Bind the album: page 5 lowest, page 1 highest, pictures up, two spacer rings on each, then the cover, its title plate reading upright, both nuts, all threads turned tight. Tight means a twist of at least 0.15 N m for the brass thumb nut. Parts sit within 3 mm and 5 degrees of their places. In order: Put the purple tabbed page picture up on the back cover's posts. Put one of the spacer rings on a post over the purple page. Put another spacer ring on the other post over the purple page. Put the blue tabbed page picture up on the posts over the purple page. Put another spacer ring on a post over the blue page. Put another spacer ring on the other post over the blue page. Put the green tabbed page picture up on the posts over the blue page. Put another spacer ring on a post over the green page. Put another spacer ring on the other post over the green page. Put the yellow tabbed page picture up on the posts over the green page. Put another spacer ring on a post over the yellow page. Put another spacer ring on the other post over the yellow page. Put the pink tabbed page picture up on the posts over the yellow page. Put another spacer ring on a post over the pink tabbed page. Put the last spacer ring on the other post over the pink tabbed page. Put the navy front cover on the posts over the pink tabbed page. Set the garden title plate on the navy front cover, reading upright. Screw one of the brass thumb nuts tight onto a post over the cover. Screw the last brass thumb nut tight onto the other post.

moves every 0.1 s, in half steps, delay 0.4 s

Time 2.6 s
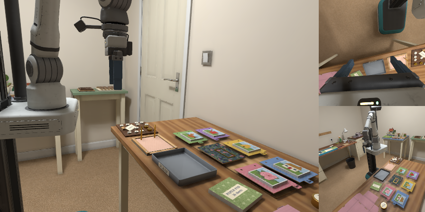C512 R468519395499600500469500595110e404417446

hold
B498500496
B493500487
B487500471
B481500454
R497500497 B475501437
B469501421
B465502409
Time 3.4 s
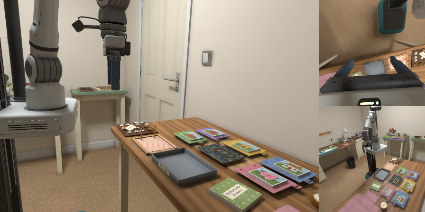C512 R465519394499600500470500595110e403417446

R498498500 B463501400
B463502390
R499500498500502500500 B463504385
B464504387
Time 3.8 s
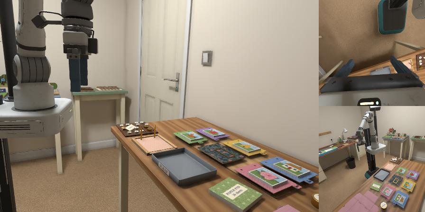C512 R445519380499600500482500598110e391417440

B468504391
B471505401
R502502500 B474508417
R500496508 B480506437
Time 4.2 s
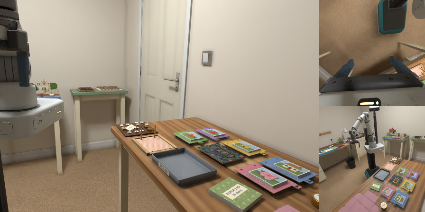C512 R410519362499600500504500600110e371417432

B487506455
B493509478
R502496509500498500500 B501509486
B509509480
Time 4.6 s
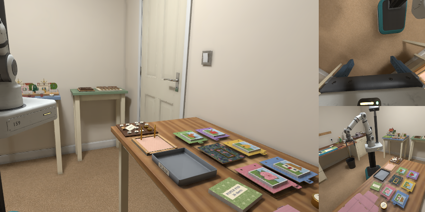C512 R375519350500600500525500597110e352417426

B517509465
B526508446
R498500500 B534506424
B540504405
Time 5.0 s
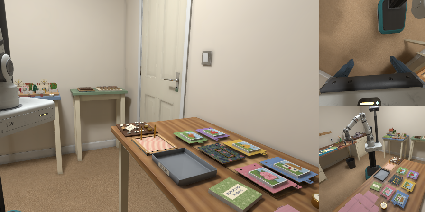C512 R369519347500600501529499596110e346417425

B545502390
R498498501 B550500379
R498500500500502500500 B554497372
B554496370
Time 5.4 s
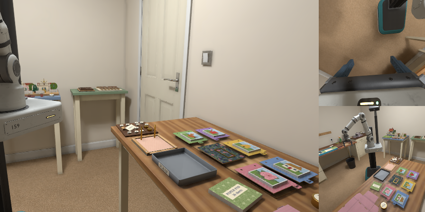C512 R374519340500600501535499594110e355417420

B553495371
R497496505 B553490381
B549490399
B539495416
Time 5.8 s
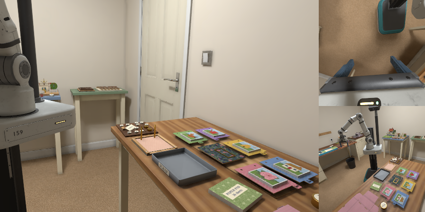C512 R369520325500600501554499584110e366417408

R500490515 B532491435
B525487463
R499506489502498500500 B515488481
R502496509 B507488496
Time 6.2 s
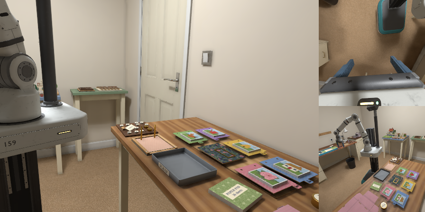C512 R353520313500600502575499566110e373417393

R502496507 B505487511
B511487523
R503502495 B520487541
B527489563
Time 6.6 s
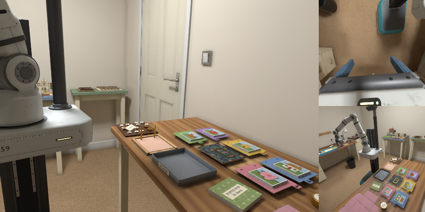C512 R347519310500600501582499557110e376417385

R503500497 B534490585
R502500499 B540493603
B545495617
R504500499500498500500 B546496625
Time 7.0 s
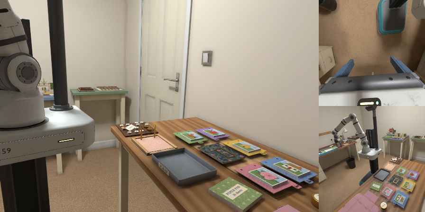C512 R352519304500600501581500559110e380417381

B548499631
R502500500 B549503633
B545503628
B538503620
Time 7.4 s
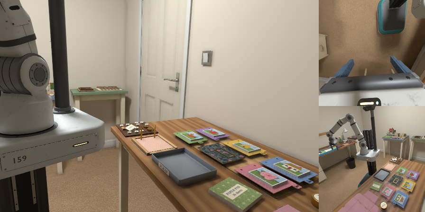C512 R383519288500600501571500571110e396417369

B536509595
R507498506 B531511568
B520509550
R483500494 B512512523
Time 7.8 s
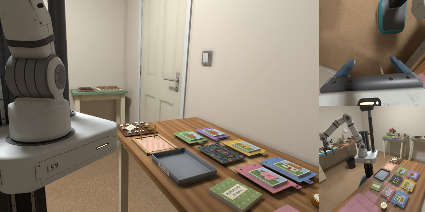C512 R429519275500600501549499587110e421417357

R496498501498502500500
R499498504
hold
hold
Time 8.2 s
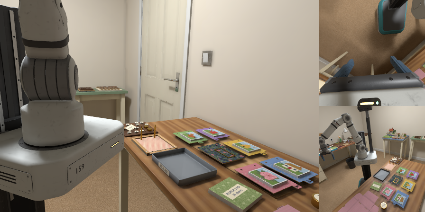C512 R460519274500600501532499595110e439417353

hold
hold
hold
R516502510500502500478 B500500500
